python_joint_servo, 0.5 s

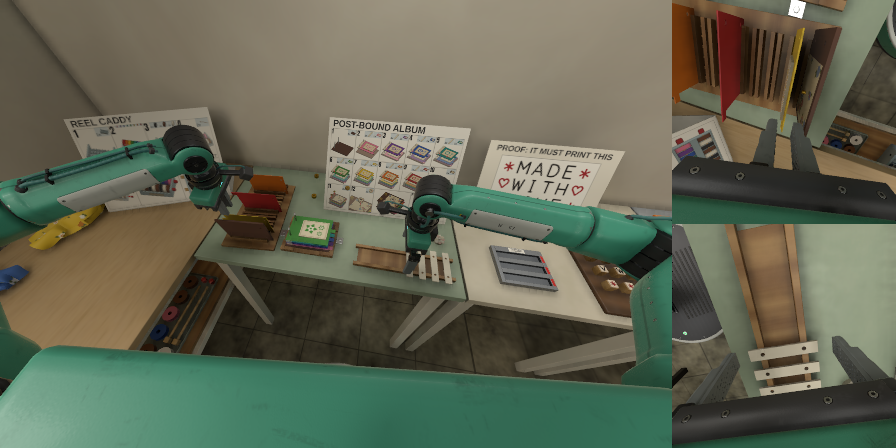R joints 74 46 -86 119 -104 89 -10, 484 -173 861, 1 0 -100, 99 -12 1, 110. L joints 79 63 -80 118 73 -91 142, 542 333 946, 20 11 -97, -98 4 -20, 17. Torso joints 604. Camera 132 5 1391, 64 4 -77, 6 -100 0
right.servo_j([1.289, 0.795, -1.503, 2.078, -1.823, 1.545, -0.171])
right.gripper.move(0.110)
left.servo_j([1.387, 1.108, -1.391, 2.064, 1.274, -1.590, 2.477])
left.gripper.move(0.017)
torso.move(0.604)

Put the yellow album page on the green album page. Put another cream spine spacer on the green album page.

right.servo_j([1.269, 0.860, -1.509, 2.099, -1.837, 1.525, -0.210])
left.servo_j([1.388, 1.107, -1.391, 2.063, 1.275, -1.590, 2.475])
